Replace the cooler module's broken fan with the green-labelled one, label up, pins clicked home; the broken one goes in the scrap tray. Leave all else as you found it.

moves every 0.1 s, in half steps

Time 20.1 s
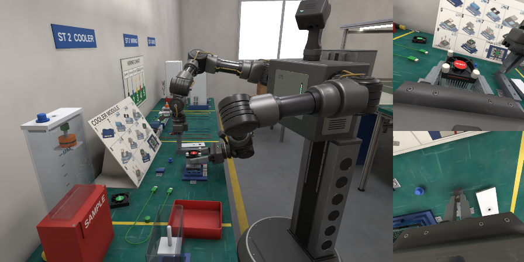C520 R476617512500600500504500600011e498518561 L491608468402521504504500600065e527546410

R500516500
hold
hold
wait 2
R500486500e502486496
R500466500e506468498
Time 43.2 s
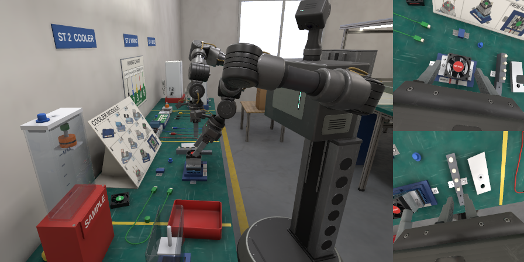C520 R497600511500600500504500600025e502507567 L495601467443582502504500600080e529513414

L488518501
hold
hold
L502500499500500500460
L500500500500500500460
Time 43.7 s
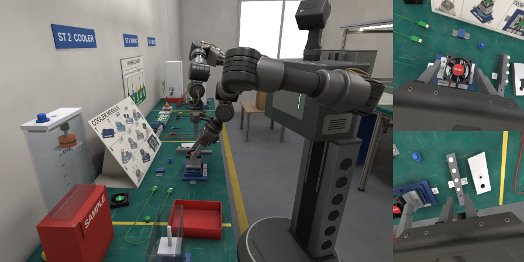C520 R497600511500600500504500600025e502507567 L493603467443582503505500600080e528515414

L500500500500500500460
L500500500500500500460
L502498499500500500460
L502498499500500500490
L500500500500500500490
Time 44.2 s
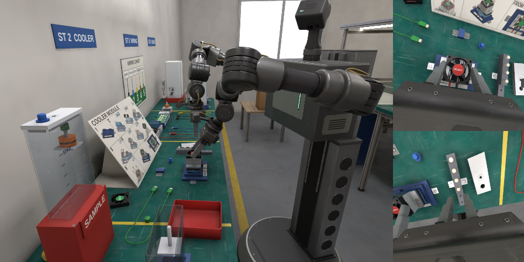C520 R497601511500600500504500600025e502507567 L493603467443582503504500600059e528515413

L500500500498500501490
hold
hold
hold
hold
L500486500
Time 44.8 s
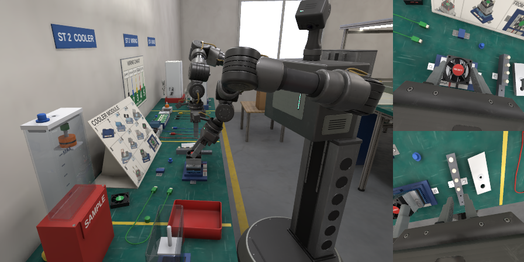C520 R497601511500600500504500600025e502507567 L493603467443582502504500600059e528515414

L499472496
L503462476
L504462452
L506476419502502499500
L507494395
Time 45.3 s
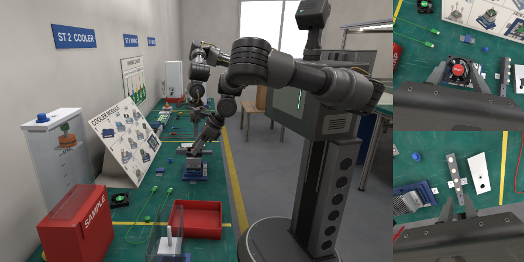C520 R497601511500600500504500600025e502507567 L494596456443582503505500600059e531509404

L508506382
L508506382e548508377
L509506384500502500500
L510504385
L510506385
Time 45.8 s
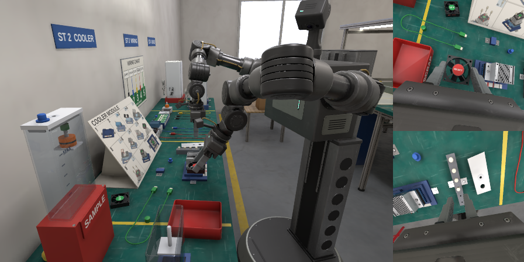C520 R497601511500600500504500600025e502507567 L496597427443582504506500600059e544513373

L508506382
L508508382500502500500e593526394
L509508384
L508510386
L508518393
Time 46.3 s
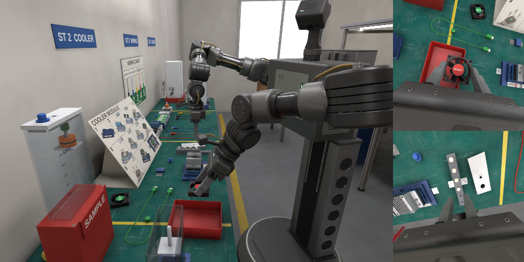C520 R497600511500600500504500600025e502507567 L498600398443582504507500600059e566520347

L506536426
L504548463
L501536490
L500514500498500501500
hold
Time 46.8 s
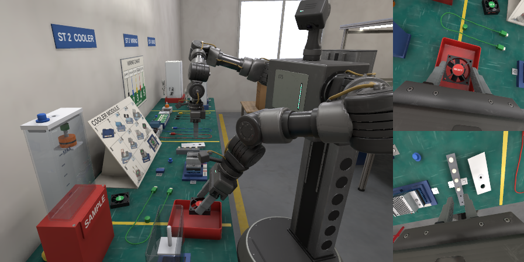C520 R496601511500600500504500600025e502507567 L498607391443582504507500600059e574527342

hold
L500500500
hold
hold
hold
hold
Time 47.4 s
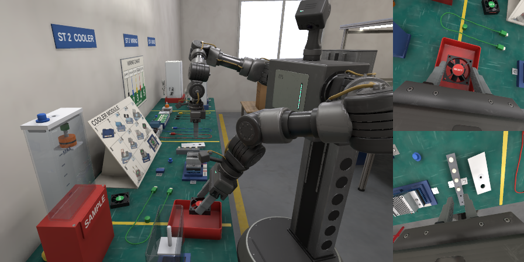C520 R497601511500600500504500600025e502507566 L498607391443582504507500600059e574527342

L500520500500502500500
L499544498e496522501
L501558497
L499552498501502502500
L500544500
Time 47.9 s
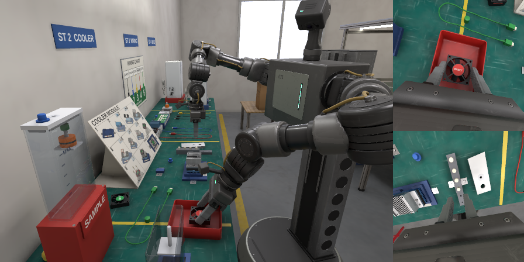C520 R497601511500600500504500600025e502507567 L498617391443582505509500600059e573533342

L502532499
L502516499
L500506500
hold
hold
L500502500500500500511
